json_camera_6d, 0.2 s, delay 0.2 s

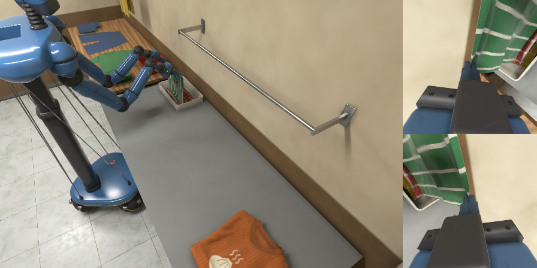R -165 -425 1660, 72 11 69, 48 -79 -38, 3. L -281 -564 1807, 72 11 69, -48 79 38, 3. Base. Camera 1133, -1 -72 -70
{"right": {"position": [-0.165, -0.425, 1.660], "rotation": [-0.502, -0.603, 0.620, 0.479, -0.791, -0.381], "gripper": 0.003}, "left": {"position": [-0.281, -0.564, 1.807], "rotation": [0.503, 0.600, -0.622, -0.479, 0.792, 0.378], "gripper": 0.003}, "base": [0.000, 0.000, 0.000]}

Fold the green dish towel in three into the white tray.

{"right": {"position": [-0.144, -0.425, 1.676], "rotation": [-0.502, -0.600, 0.623, 0.472, -0.794, -0.383], "gripper": 0.004}, "left": {"position": [-0.261, -0.565, 1.824], "rotation": [0.503, 0.600, -0.622, -0.479, 0.792, 0.378], "gripper": 0.004}, "base": [0.000, 0.000, 0.000]}
